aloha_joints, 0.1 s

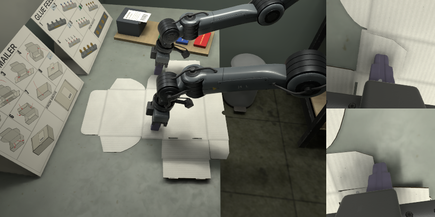R joints 41 -1 -8 46 -6 -75 17, 687 -193 18, 21 -3 -98, -5 -100 2, 0. L joints 52 -14 -5 25 16 -65 -4, 702 92 23, 21 -1 -98, -4 -100 0, 0. Torso joints 506. Base. Camera 689 629 791, -2 -63 -78, -100 3 0
[0.913, -0.239, -0.092, 0.429, 0.279, -1.137, -0.074, 0.00, 0.719, -0.018, -0.146, 0.798, -0.112, -1.306, 0.289, 0.00, 0.506, 0.000, 0.000, 0.000]

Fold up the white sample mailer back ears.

[0.898, -0.240, -0.089, 0.438, 0.280, -1.134, -0.076, 0.00, 0.705, -0.030, -0.138, 0.875, -0.119, -1.366, 0.295, 0.00, 0.506, 0.000, 0.000, 0.000]
